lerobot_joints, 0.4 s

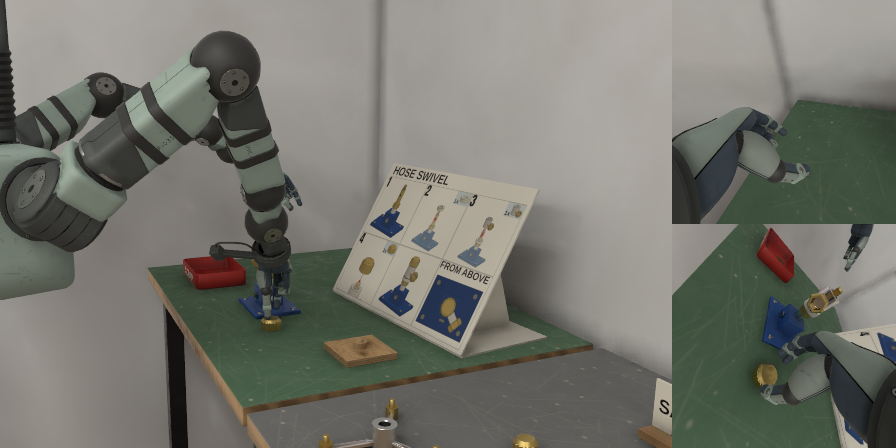R joints 145 32 4 127 -4 3 -64, 438 -191 39, 0 -1 -100, 72 70 -1, 44, tips 13 12 105, 19 69 106, 6 68 105, -8 34 55. L joints 123 7 28 66 21 -6 29, 733 115 154, 31 -49 -82, -85 -53 0, 33, tips 13 -7 105, 12 -70 105, 5 -36 62, -9 -34 55. Torso joints 696. Base. Camera -289 -1190 442, 65 73 -20, 75 -66 1
{"right_j1.pos": 145.2, "right_j2.pos": 32.1, "right_j3.pos": 4.3, "right_j4.pos": 127.5, "right_j5.pos": -3.9, "right_j6.pos": 2.7, "right_j7.pos": -64.4, "right_grip.pos": 54, "right_thumb_x.pos": 12.6, "right_thumb_y.pos": 12.0, "right_thumb_z.pos": 104.7, "right_index_x.pos": 19.5, "right_index_y.pos": 69.3, "right_index_z.pos": 105.7, "right_middle_x.pos": 5.6, "right_middle_y.pos": 67.6, "right_middle_z.pos": 105.1, "right_ring_x.pos": -8.3, "right_ring_y.pos": 33.7, "right_ring_z.pos": 54.8, "left_j1.pos": 123.0, "left_j2.pos": 7.4, "left_j3.pos": 28.3, "left_j4.pos": 66.5, "left_j5.pos": 21.2, "left_j6.pos": -6.3, "left_j7.pos": 28.9, "left_grip.pos": 41, "left_thumb_x.pos": 13.0, "left_thumb_y.pos": -7.5, "left_thumb_z.pos": 104.6, "left_index_x.pos": 12.5, "left_index_y.pos": -70.0, "left_index_z.pos": 105.2, "left_middle_x.pos": 5.4, "left_middle_y.pos": -36.3, "left_middle_z.pos": 62.3, "left_ring_x.pos": -8.6, "left_ring_y.pos": -33.7, "left_ring_z.pos": 55.2, "t1.pos": 695.5, "forward.pos": 0.0, "left.pos": 0.0, "turn_left.pos": 0.0}

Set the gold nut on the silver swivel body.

{"right_j1.pos": 140.6, "right_j2.pos": 32.5, "right_j3.pos": 4.6, "right_j4.pos": 126.5, "right_j5.pos": -5.4, "right_j6.pos": 5.5, "right_j7.pos": -66.5, "right_grip.pos": 53, "right_thumb_x.pos": 12.7, "right_thumb_y.pos": 11.7, "right_thumb_z.pos": 104.7, "right_index_x.pos": 19.5, "right_index_y.pos": 66.7, "right_index_z.pos": 105.7, "right_middle_x.pos": 5.1, "right_middle_y.pos": 67.4, "right_middle_z.pos": 105.2, "right_ring_x.pos": -8.3, "right_ring_y.pos": 33.7, "right_ring_z.pos": 56.1, "left_j1.pos": 123.1, "left_j2.pos": 7.4, "left_j3.pos": 28.3, "left_j4.pos": 66.6, "left_j5.pos": 21.2, "left_j6.pos": -6.3, "left_j7.pos": 28.9, "left_grip.pos": 41, "left_thumb_x.pos": 13.0, "left_thumb_y.pos": -6.9, "left_thumb_z.pos": 104.5, "left_index_x.pos": 13.2, "left_index_y.pos": -70.3, "left_index_z.pos": 105.1, "left_middle_x.pos": 5.5, "left_middle_y.pos": -36.3, "left_middle_z.pos": 62.4, "left_ring_x.pos": -8.6, "left_ring_y.pos": -33.7, "left_ring_z.pos": 55.3, "t1.pos": 695.6, "forward.pos": 0.0, "left.pos": 0.0, "turn_left.pos": 0.0}
